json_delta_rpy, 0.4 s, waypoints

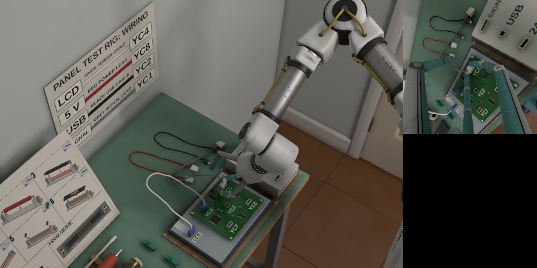R 515 -141 62, 49 -10 -86, -85 17 -50, 44, tips 0 -51 199, 11 -3 200, -22 2 203. Base. Camera 142 731 1437, 29 -56 -78, -89 -46 0

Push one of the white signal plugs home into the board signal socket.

{"arm": {"position": {"x": -0.7, "y": -0.1, "z": -1.6}, "rotation": {"roll": 5.3, "pitch": 10.3, "yaw": -1.5}, "grip": 0.17, "thumb": {"thumb_x": 0.0, "thumb_y": -0.4, "thumb_z": 0.3}, "index": {"index_x": -16.1, "index_y": 2.3, "index_z": -4.1}, "middle": {"middle_x": 22.7, "middle_y": -1.0, "middle_z": -6.0}}}
